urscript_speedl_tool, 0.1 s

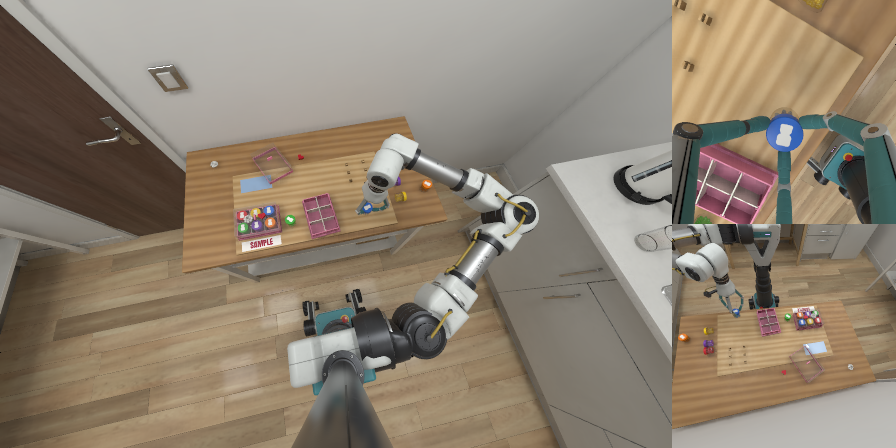R 117 786 371, -3 99 10, 19 11 -98, 36, tips 0 -24 199, 21 12 199, -21 12 199. Base. Camera 896, 0 93 36, 100 0 0

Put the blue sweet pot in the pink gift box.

speedl(in_tool([-0.226, 0.028, -0.001, -0.14, 0.05, 0.34]), a=5)
rq_move(224)
set_thumb([0.000, 0.000, 0.000])
set_index([0.000, 0.000, 0.000])
set_middle([0.000, 0.000, 0.000])
set_base([0.000, 0.000, 0.00])
